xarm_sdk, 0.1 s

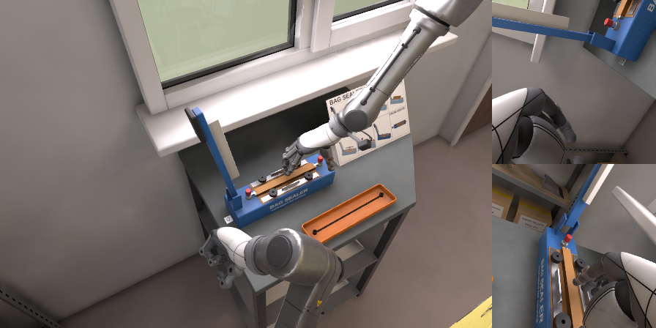R 591 -196 823, 0 1 -100, 55 84 1, 104, tips 9 -10 133, 24 111 135, 7 112 135, -12 112 131. L 450 171 872, 10 57 -82, -100 7 -7, 9, tips 17 -33 122, 19 -69 123, 6 -47 80, -11 -44 71. Base. Camera 152 238 1506, 60 -32 -73, -52 -85 -5
right.set_servo_cartesian([590.9, -196.4, 823.0, 179.7, -0.2, 146.9])
right.set_gripper_position(850)
right.move_thumb(8.7, -10.3, 132.9)
right.move_index(24.5, 111.4, 135.2)
right.move_middle(6.6, 111.9, 135.4)
right.move_ring(-11.7, 111.9, 131.3)
left.set_servo_cartesian([450.3, 170.7, 872.1, -175.3, 35.1, -91.4])
left.set_gripper_position(71)
left.move_thumb(16.8, -33.0, 121.8)
left.move_index(18.5, -69.3, 123.3)
left.move_middle(6.4, -46.6, 79.9)
left.move_ring(-10.7, -43.8, 71.1)
base.move(0.0, 0.0, 0.0)

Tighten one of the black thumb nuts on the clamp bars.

right.set_servo_cartesian([589.5, -195.4, 825.9, 179.7, -0.3, 143.9])
right.set_gripper_position(789)
right.move_thumb(8.7, -4.3, 134.9)
right.move_index(24.5, 110.4, 135.2)
right.move_middle(6.7, 108.8, 135.0)
right.move_ring(-11.8, 109.2, 131.1)
left.set_servo_cartesian([450.2, 170.5, 872.2, -175.3, 35.1, -91.4])
left.set_gripper_position(69)
left.move_thumb(16.8, -33.0, 122.2)
left.move_index(18.3, -68.3, 123.1)
left.move_middle(6.3, -46.7, 79.6)
left.move_ring(-10.7, -43.6, 70.4)
base.move(-0.1, 0.1, 0.0)
